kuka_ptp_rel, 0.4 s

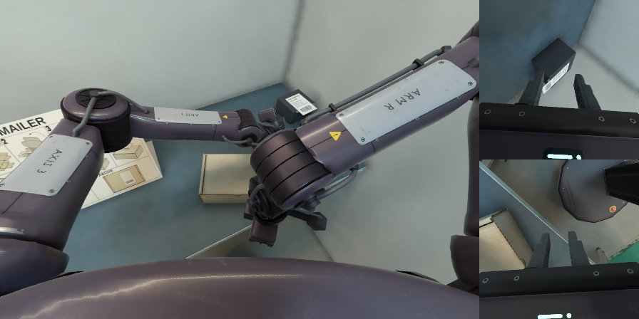R joints 109 20 -104 140 -72 5 133, 251 -55 938, 0 0 -100, -97 25 0, 26. L joints 83 7 -109 82 -20 -50 60, 632 -127 923, 83 -29 -48, 56 32 77, 44. Torso joints 720. Base. Head 0 56. Camera 127 0 1419, 55 0 -83, 0 -100 0

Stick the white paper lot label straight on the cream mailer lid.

R: PTP_REL {A1 0.01, A2 -0.52, A3 0.15, A4 -0.21, A5 -0.07, A6 0.13, A7 0.33}
L: PTP_REL {A1 0.12, A2 0.35, A3 -0.09, A4 0.43, A5 0.16, A6 -0.05, A7 0.04}
SET_base({forward 13.3, left -90.6, turn_left -0.14})
